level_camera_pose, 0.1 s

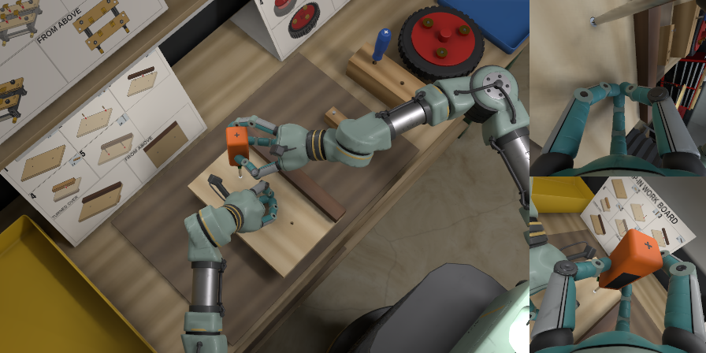R -51 1117 501, -92 38 11, 12 1 99, 58, tips 0 -18 142, 37 31 148, -28 35 147. L 4 1267 448, 49 71 51, 22 -66 71, 0, tips 0 11 145, 5 -1 143, -8 -2 146. Base. Camera 1345, 0 93 37, 100 0 0
R487779375408538511512501599058t500500500i500500500m500500500 L501817362549571551522434571000t500500500i500500500m500500500 B500500500

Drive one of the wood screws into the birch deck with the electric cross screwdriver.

R487784377409540513515501599043t500528483i486479497m505475498 L501818362549571551521434572000t500499499i500495501m504501498
